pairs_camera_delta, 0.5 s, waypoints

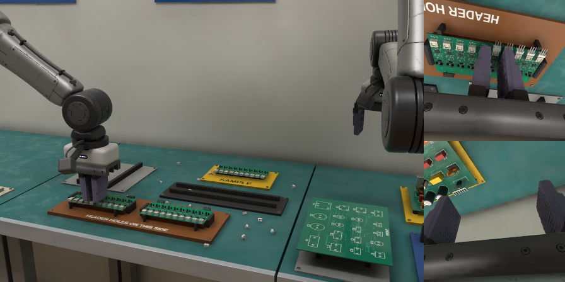R 364 -22 899, 7 92 38, -83 -16 53, 94. L -236 106 861, 0 96 29, -94 -9 32, 12. Base. Camera 1186, 0 -96 -28

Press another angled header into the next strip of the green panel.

R: position x=+0 y=-1 z=+0 rotation rx=+0.1 ry=-0.1 rz=+0.0 | L: position x=-6 y=+5 z=+4
